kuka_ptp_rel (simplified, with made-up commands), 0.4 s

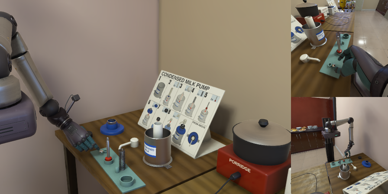R joints -71 80 -22 98 141 -37 29, 424 171 52, 62 -6 -78, -9 -100 0, 14, tips 15 26 125, 15 67 126, 6 43 74, -10 40 66, -22 39 59. Torso joints 855. Base. Camera -54 -857 644, 55 77 -33, 81 -58 0

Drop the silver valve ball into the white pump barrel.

PTP_REL {A1 2.06, A2 2.84, A3 0.08, A4 -3.56, A5 -0.61, A6 -0.06, A7 -0.30}
GRIP(13.8)
